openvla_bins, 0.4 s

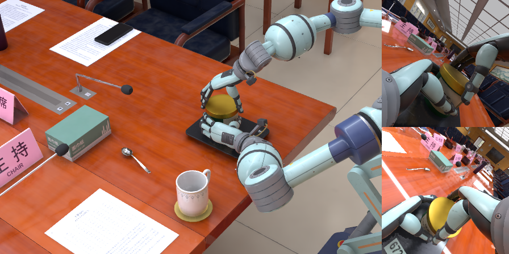R 97 -61 1945, 5 78 63, -96 -14 25, 96, tips 15 -10 124, 22 107 124, 4 104 126, -13 100 121. L 96 -28 1968, 0 -41 91, 100 8 3, 89, tips 15 7 124, 20 -99 126, 4 -95 126, -13 -93 122. Camera 2041, -5 -78 -63

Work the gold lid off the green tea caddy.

128 126 127 128 128 128 225 128 128 128 128 128 128 128 128 128 128 126 128 128 128 128 128 128 128 196 128 128 128 128 128 128 128 128 128 128 128 128
